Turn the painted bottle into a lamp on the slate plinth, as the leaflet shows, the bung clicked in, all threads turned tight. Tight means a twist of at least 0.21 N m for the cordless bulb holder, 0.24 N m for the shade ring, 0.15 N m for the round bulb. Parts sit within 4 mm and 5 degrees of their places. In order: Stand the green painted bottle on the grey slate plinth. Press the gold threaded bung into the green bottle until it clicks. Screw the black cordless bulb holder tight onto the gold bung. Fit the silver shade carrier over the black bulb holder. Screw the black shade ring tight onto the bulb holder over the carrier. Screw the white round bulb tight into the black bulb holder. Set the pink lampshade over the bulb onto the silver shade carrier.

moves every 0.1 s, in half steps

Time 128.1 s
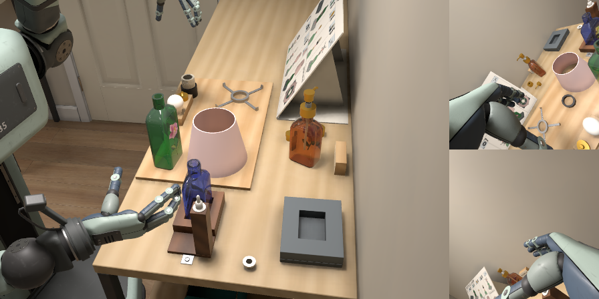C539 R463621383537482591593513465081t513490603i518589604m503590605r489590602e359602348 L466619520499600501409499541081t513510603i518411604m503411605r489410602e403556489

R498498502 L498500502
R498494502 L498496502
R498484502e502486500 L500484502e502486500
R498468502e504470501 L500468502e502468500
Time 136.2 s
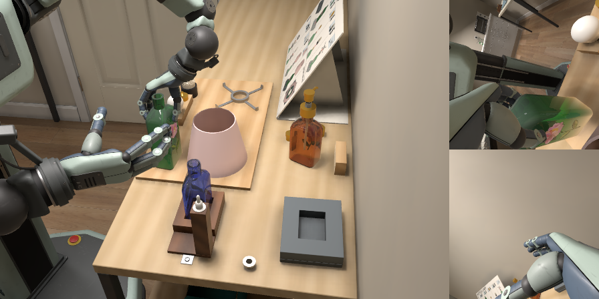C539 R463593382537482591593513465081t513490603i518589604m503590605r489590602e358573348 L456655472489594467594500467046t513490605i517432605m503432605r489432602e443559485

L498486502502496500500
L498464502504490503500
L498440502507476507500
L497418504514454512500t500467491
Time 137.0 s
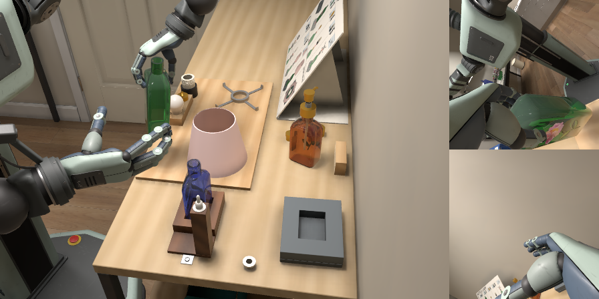C539 R463593383537482591593513465081t513490603i518589604m503590605r489590602e358573348 L456631472492597478597512519046t514491605i517432605m503432605r489432602e439544510

L509416493520424511500t499473494i500516497
L518426491521422509500t499474495
L531438487519422505500r500504500
L542448480518424503500t500471493i500517497
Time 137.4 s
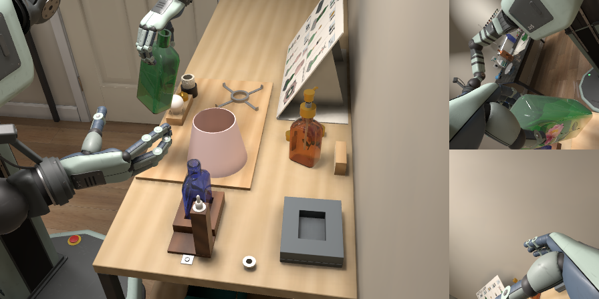C539 R463592383537482591593513465081t513490603i518589604m503590605r489590602e358573348 L461614470495599491565510575046t512491605i518433605m503432605r490432602e430536521

L554460476518424501500t501468492i500518497m501510498
L567474472518422499500t502465491i499519496m501511498r500505499
L578484468517422497500i499520496
L585490465515422492500
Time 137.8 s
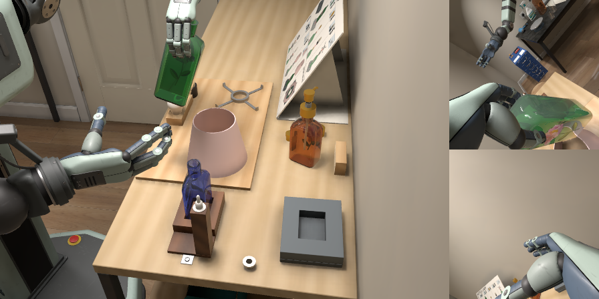C539 R463593383537482591593513465081t513490603i518589604m503590605r489590602e358573348 L475608464497600503514498599046t512491604i518433605m504432605r489432602e425533517

L587494466516422490500t502464490
L587494466516422488500t502465491
L587494464516424486500
R498498502 L587494464515424484500t502467492i500519497m500510498
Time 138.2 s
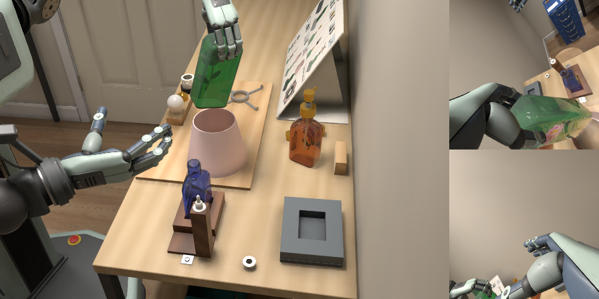C539 R463593383537482591593513465081t513490603i518589604m503590605r489590602e358573348 L495607457500599514458487590046t512491605i518433605m504432605r489432602e424533503

L587496466515424480500
L587498466516424478500t502468493i499518497
L582502467514424478500t502469493i499517497m500509498r500504500
L574508471512426476500t501470493
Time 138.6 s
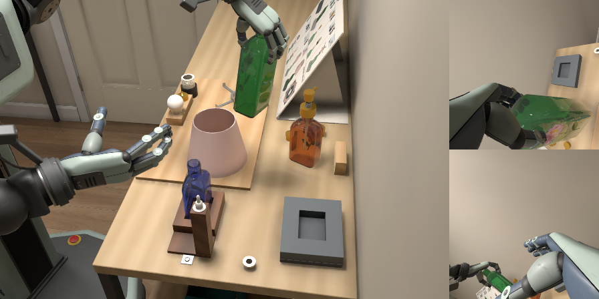C539 R463593383537482591593513465081t513490603i518589604m503590605r489590602e358573348 L511607451502597525419487557046t513491605i518433606m504432605r489432602e427541483

L554516478510436475500
L529526484509452479500
L511524496506470487500
L500512502503486494500t501469492
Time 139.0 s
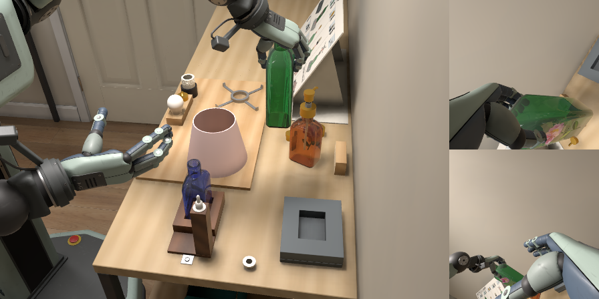C539 R463593382537482591593513465081t513490603i518589604m503590605r489590602e358573348 L522611446505594533402498518046t513491605i518433606m503432605r489432602e429555469

hold
hold
hold
Lt501470493
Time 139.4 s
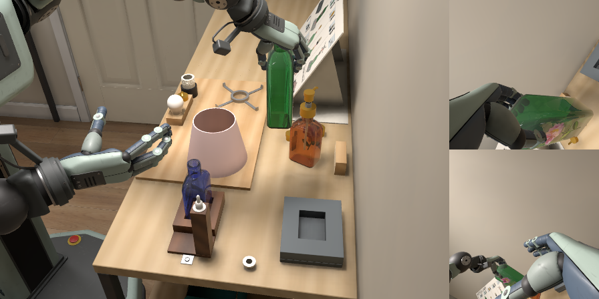C539 R463593383537482591593513465081t513490603i518589604m503590605r489590602e358573348 L522612447505594534401500515046t513491604i518433606m503432605r489432602e429555469

hold
Lt501471494i500516497r501504499e512508504
hold
L499496504e521512509
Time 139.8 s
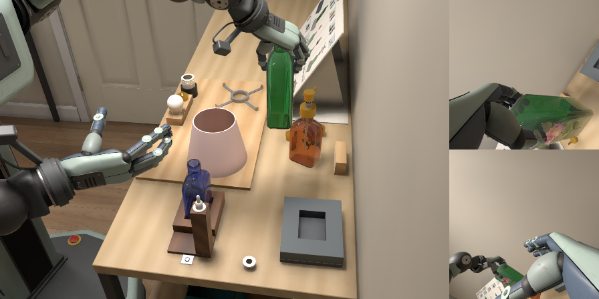C539 R463593382537482591593513465081t513490603i518589604m503590605r489590602e358573348 L522612447505594534401500515046t513491604i518433605m503432605r490432602e430555470

Lt500471494e523514510
Lt500470494i499517497
Lt501469493
hold
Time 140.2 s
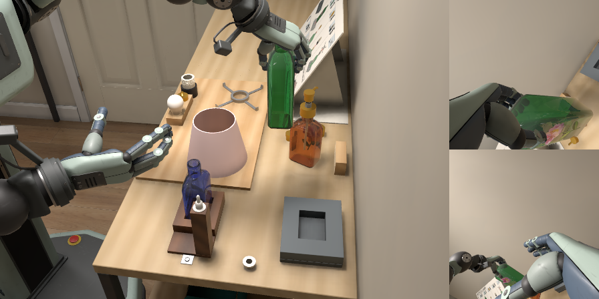C539 R463593382537482591593513465081t513490603i518589604m503590605r489590602e358573348 L522612446505594534401499515046t513491604i518433605m503432605r490432602e432556471

hold
Lt501467492i500518496 B502497499
Lm500510498 B510489497
L498498502 B520478494
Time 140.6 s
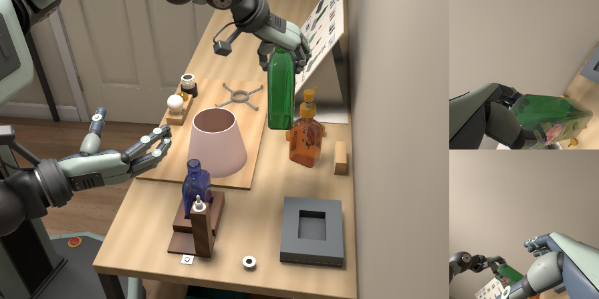C539 R463592381537483591593513464081t513490603i518589604m503590605r489590602e359573346 L522612445505594533401500515046t513491604i518433605m503432605r490432602e433556469

B529467490
B536460488
B539456487
B539456487
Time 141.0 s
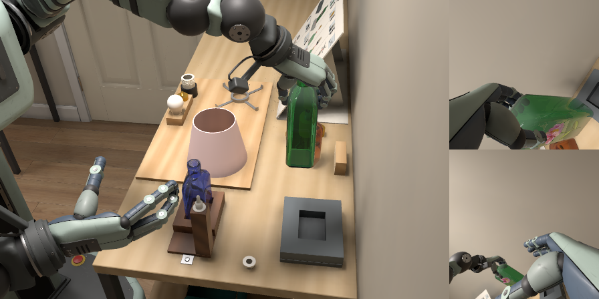C539 R468593351541482589591514461081t513490603i518589604m503590605r489590602e361573325 L529613413506594534402499519046t513491604i518433605m503432605r490432602e439557445

B535460488
B528468490
B519479493
B509490497
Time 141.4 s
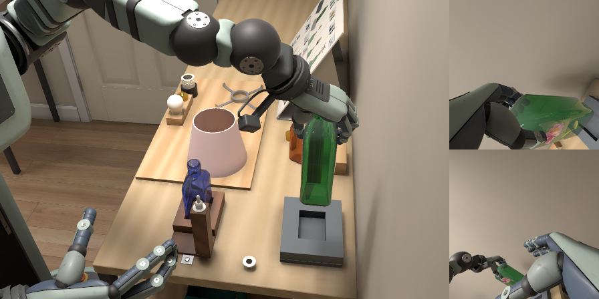C539 R468593333543482588590513459081t513490603i518589604m503590605r489590602e361572306 L532612393507594534402499521046t513491604i518433605m503432605r490432602e444555425

hold
hold
hold
hold
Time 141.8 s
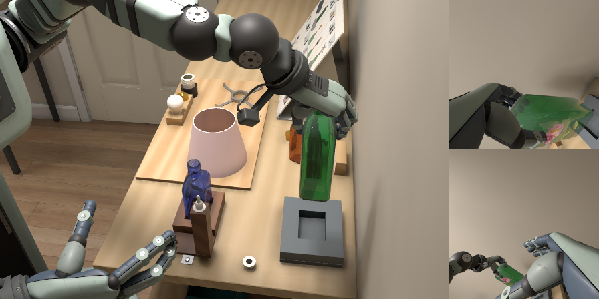C539 R468592335543483589590513459081t513490603i518589604m503590605r489590602e362572306 L531612395507594533402500521046t513491604i518433605m503432605r490432602e444556424

hold
hold
hold
hold
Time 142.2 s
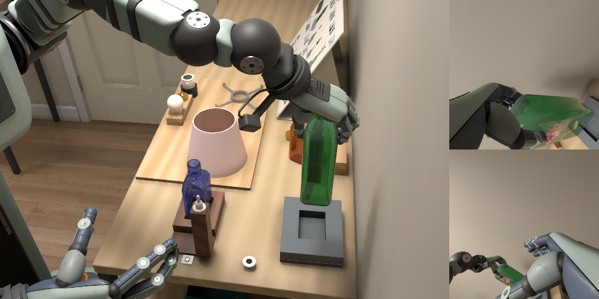C539 R469593333543482588590513459081t513490603i518589604m503590605r489590602e362573306 L532612393507594534402499522046t513491604i518433605m503432605r490432602e444556424

hold
L498512518500498500500
L503530530500496500500
L508548547500494500500
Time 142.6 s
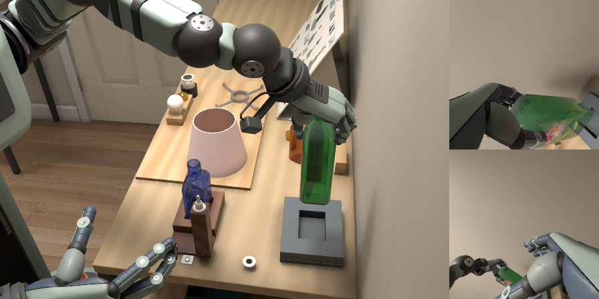C539 R468593333543482588590513459081t513490603i518589604m503590605r489590602e362573306 L532617397506594534402499520046t513491604i518433605m503432605r490432602e445556425

L509562557500492500500
L505574551500494500500
L503582534500496500500
L500582516
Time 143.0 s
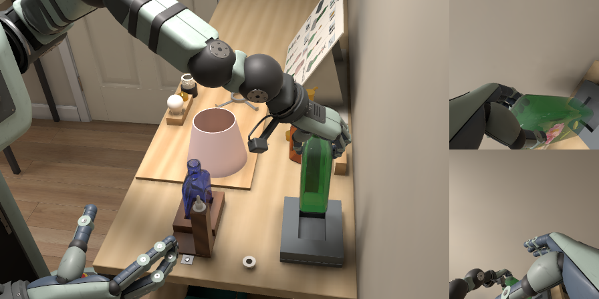C539 R468593334543482589590513459081t513490603i518589604m503590605r489590602e362573306 L534634406505594534401499516046t513491604i518433605m503432605r490432602e449558428

L499578506
L498562502
L498542504
L498518504
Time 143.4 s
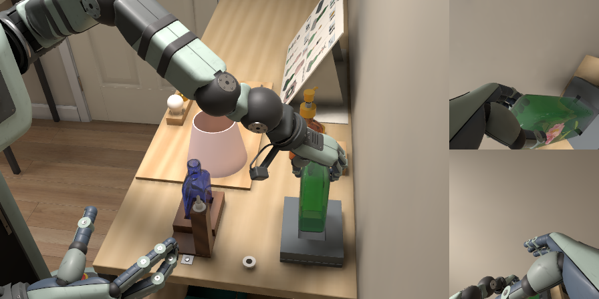C539 R469593333543482588590513459081t513490603i518589604m503590605r489590602e362573306 L534646406505594534401499516046t513491604i518433605m503432605r490432602e452564427

L498504504
hold
hold
L500506500500502500500
L500516498500504498500
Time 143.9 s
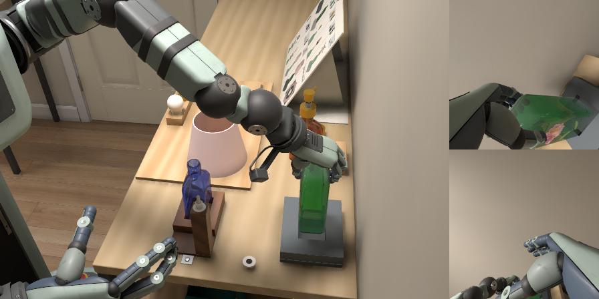C539 R468593333543482588590513459081t513490603i518589604m503590605r489590602e362573306 L534647406505594534401499516046t513491604i518433605m503432605r490432602e453566427

L500518500
L500512502
hold
hold
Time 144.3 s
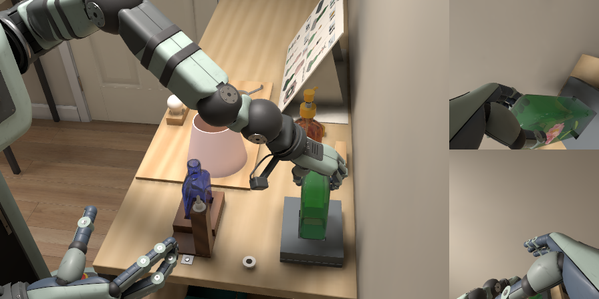C539 R469593333543482588590513459081t513490603i518589604m503590605r489590602e362573306 L534650405506594534402500517046t513491604i518433605m503432605r490432602e454568426

hold
hold
L498510502
L498522502
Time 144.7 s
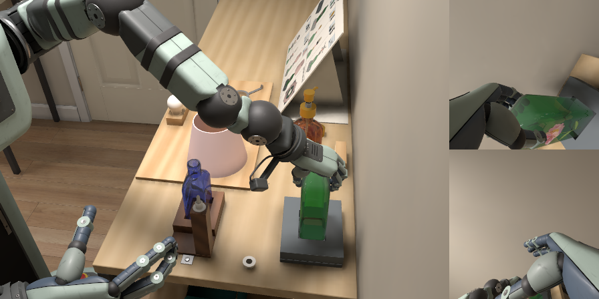C539 R468593333543482588590513459081t513490603i518589604m503590605r489590602e362573306 L534651405506594534402500517046t513491604i518433605m503432605r490432602e454568426

L498524504
L498514504
hold
hold
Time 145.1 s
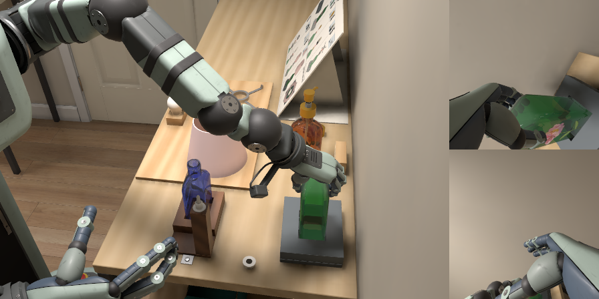C539 R468593333543482588590513459081t513490603i518589604m503590605r489590602e362573306 L534655406506594534402500517046t513491604i518433605m503432605r490432602e455570426

L498500502
hold
hold
hold
Ri499500500m500494500r500499500
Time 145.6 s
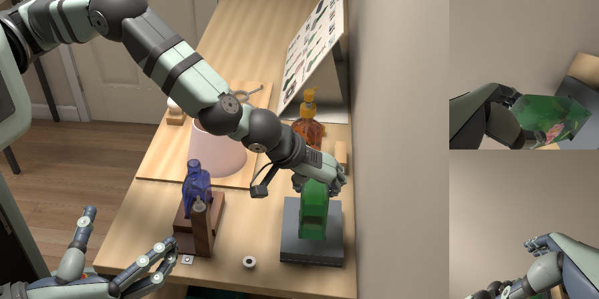C539 R468593333543482588590513459081t513490603i518589604m503589605r489590602e362573306 L534655405506594534402500517046t513491604i518433605m503432605r490432602e455571425

Ri497500500m500472495r500483501
Ri496500500m501453477r501456489
Ri496500500m502458464r502448464
Rm502477467r502466456
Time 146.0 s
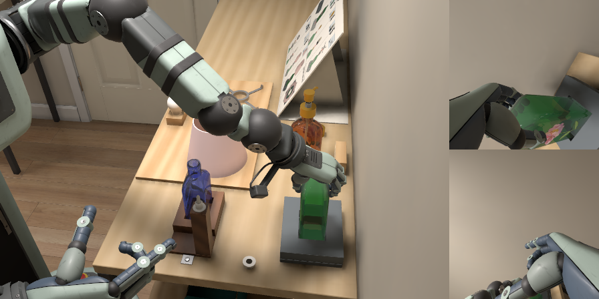C539 R468593333543482588590513459062t513490603i513589604m505540577r491538579e362573306 L534655405506594534402500517046t513491604i518433605m503432605r490432602e455571425

Rr501488467
hold
Rm500500495r500500495
Rt500501500i500494501 L498502504t501475496i499514498m501507499r500503500
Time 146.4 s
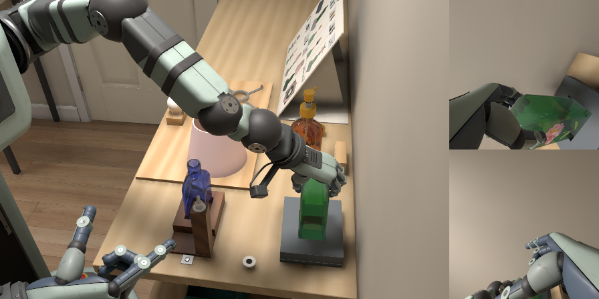C539 R468593333543482588590513459060t513490603i513588604m505537564r491534556e362573306 L534655405506594534402500517046t513491604i518433605m503432605r490432602e455571425

Rt500505501i500491501 Lt500491500i500505500m500502500r500501500
Rt500508501i500489501 L498502504500498500500t500501500i501500500m500499500r500499500
Rt500510501 Li500499500
Rt500510500i500494500 L498502504500498500500i500499500m500499500r500499500
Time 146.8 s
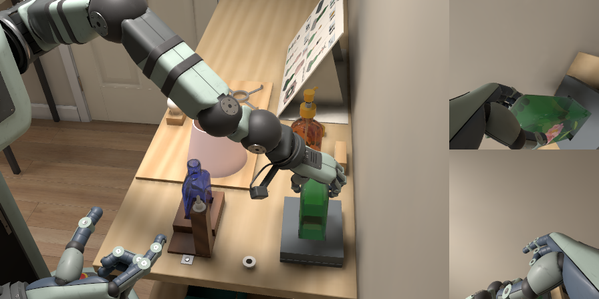C539 R468593333543482588590513459045t513499605i513577605m505537562r491534556e362573306 L534655405506594534401500516050t512494604i518431605m503431605r490431602e455571425

Rt500505500i500495500 L500500504498496500500t501500500i500499500m500499500r500499500
Rt500505500i500496500 L498496502t500503500i500498500m500497500r500497500
Rt500506500i500494500 L496480498t500506500i500494500m500493500r500493500
Rt501524498i502477497m500500498r500500498 L497464492500500498500t500507500i500491500m500491500r500490500
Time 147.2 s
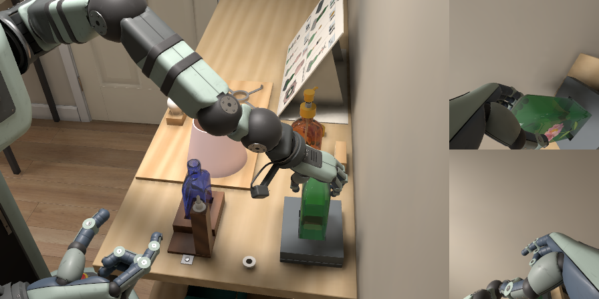C539 R469593333543482588590513459033t513507605i513569605m505537562r491534556e362573306 L534653405506594534401501515059t512497605i518426605m503425606r490425602e454571425

Rt500501500i500501500m500499500r501500500 L495452487t500506500i500491500m500492500r500491500
Rt499496500i499507500m500500501r500500501 L495450485t500503500i500496500m500496500r500496500
Rt499490500m500500501r500500501 L495448485m500499500
L495448487r500501500
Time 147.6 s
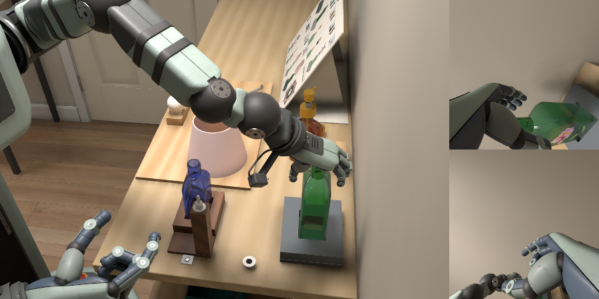C539 R468593333543482588590513459033t512508604i512571605m505537562r492534556e362573306 L533642401506594534401501515069t512502604i518420605m503420606r490419602e451566424

L494444497498502498500
L493444515494504495500
L491452553489508487500
L488464587486510481500
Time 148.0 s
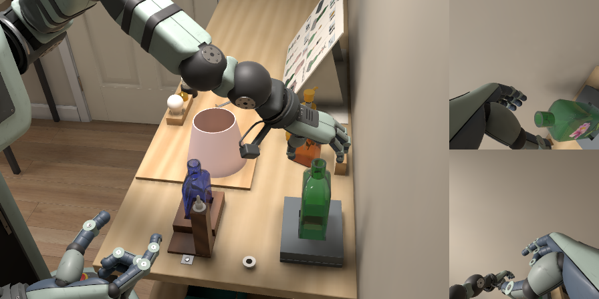C539 R468593333543482588590513459034t512507604i512571605m505537562r492534556e362573306 L532633404512595530402507518069t512502605i518420605m503420606r490420602e448555429

L484472605484512478500
L486478609482512476500
L486480609484512476500
L484484609486510477500
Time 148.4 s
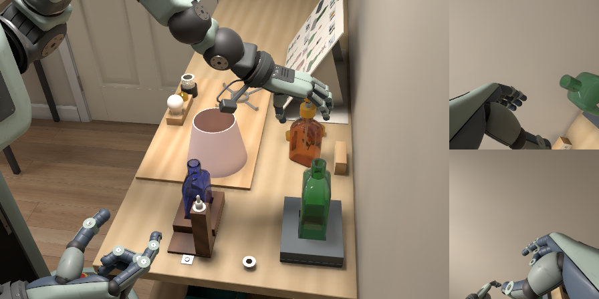C539 R468592334543482589590513459034t512507604i512571605m505537562r492534556e362573306 L530627426530594517407526524069t512502605i518420605m503420606r490420602e446540449

L479486611486510479500
L474492610488510481500
L468498609491510485500
R499500506 L464504607493510491500
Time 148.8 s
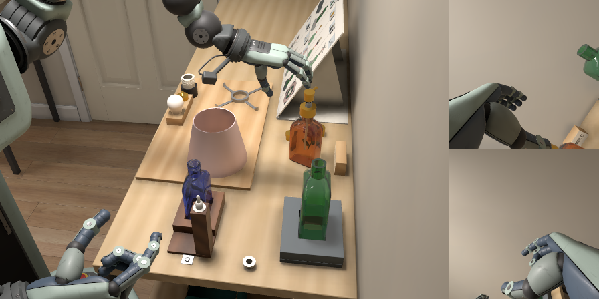C539 R468593334543482589590513459034t512507604i512571605m505537562r492534556e362573306 L524626451545589505414542529069t512502605i518420605m503420606r490420602e444535472

R510508517496502502500 L458510603494508495500
R525518533494504501500 L451518598496508500500e482508587
R539528550490506503500 L447522593498508504500e485504549
R552538561488508503500 L445524589499508506500e494504526
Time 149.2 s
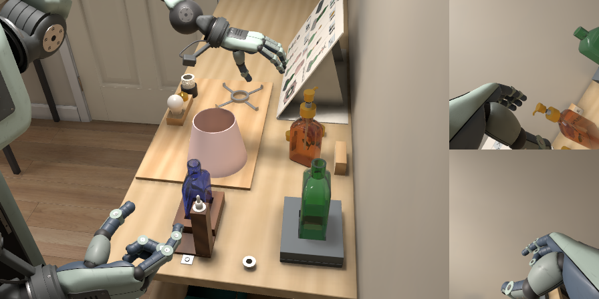C539 R474596340546487588589513456034t512507604i512571605m505537562r492534556e368572307 L515629470545589501415542532069t512502605i518420605m503420606r490420602e439536491

R558544570485508505500 L442528585499508508500e503508514
R559546574485510505500 L438532583501508510500e511514507
R559544574486510503500 L436534580501508514500e522518500
R559544574486510503500 L434534578502506516500e532522497
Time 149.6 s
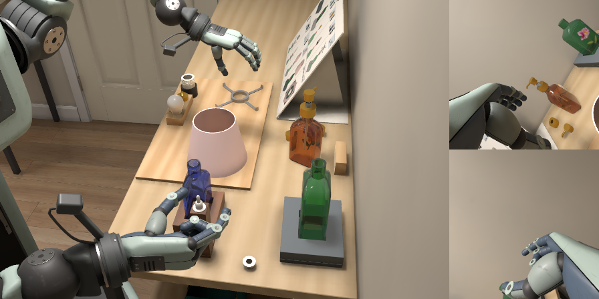C539 R487607355551497586585510449034t512507604i512571605m505537562r492534556e384572314 L502636487537593499414535537069t512502605i518420605m503420606r490420602e441538493

R559544572485510505500 L433536576502506516500e538528502
R557546572485512505500 L433538574502506518500e526530521
R557546572488512503500 L431540572504506518500e511528537
R556542570488512503500 L431540572504506518500e502526542
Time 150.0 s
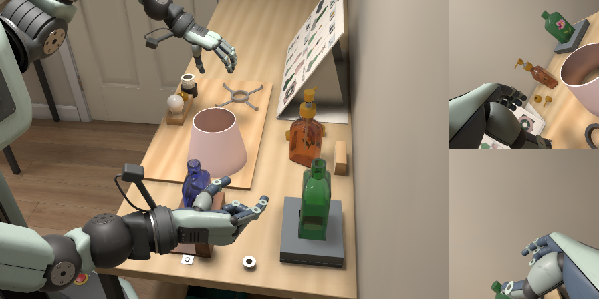C539 R500617371558507581581507442034t512507604i512571605m505537562r492534556e400575324 L488644503525597499412523541069t512502605i518420605m503420606r490420602e446544498

R554542567488510503500 L431540572502506518500
R554542565488510503500 L431540570502506518500
R552542563488510503500 L435540566502506518500
R549540559490510503500 L438542562502506518500
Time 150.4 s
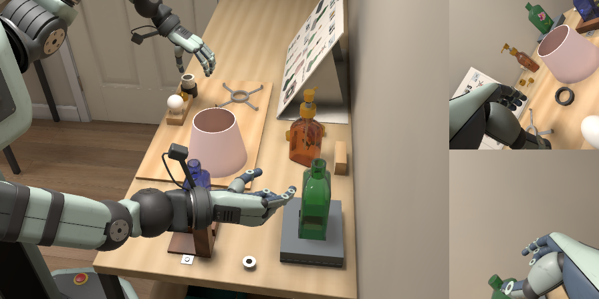C539 R514628387564516575576502435034t512507604i512571605m505537562r492534556e412581338 L471654520510600500412509546069t512502605i518420605m503420606r490420602e445551508

R543536552492508501500 L442546559502506516500
R538534546494506499500 L447548551501506514500
R532530539496504500500 L463548535499506510500
R525526531 L480544518499504506500
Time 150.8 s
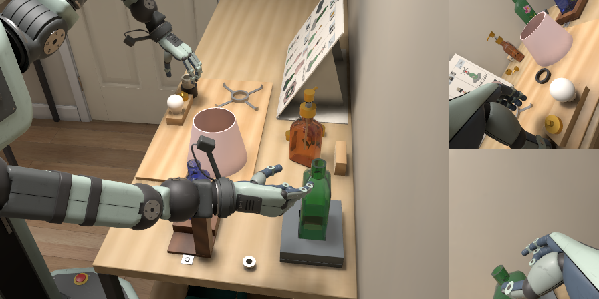C539 R523635397567519572573500432034t512507604i512571605m505537562r492534556e419590350 L462665529501600500413501550069t512502605i518420605m503420606r490420602e445561517

R513516515 L493526505
L498506500
hold
hold
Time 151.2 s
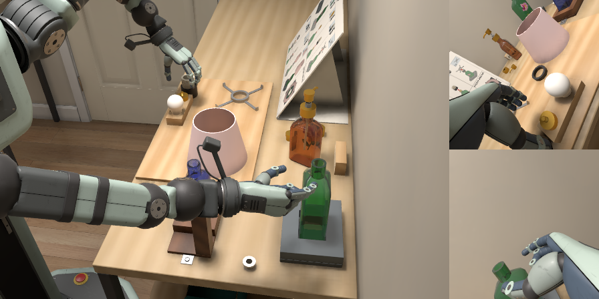C539 R524637398567519572573500432034t512507604i512571605m505537562r492534556e420593352 L462667530500600500414500550069t512502605i518420605m503420606r490420602e445563518

hold
L498500500
L498500498
R496496498 L496500496
